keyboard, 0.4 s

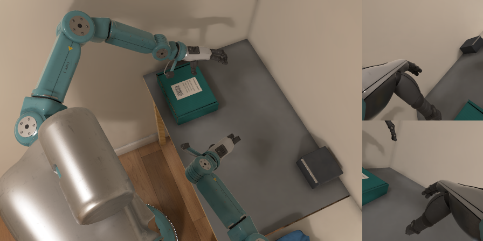R 144 1112 436, 4 91 41, 85 -25 46, 90, tips 15 -6 125, 21 100 126, 4 99 126. L 106 1008 705, 42 91 6, -89 43 -14, 96, tips 15 15 121, 21 -109 123, 4 -109 124. Base. Camera 1254, 0 90 43, 100 0 0

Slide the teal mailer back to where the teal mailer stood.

esc
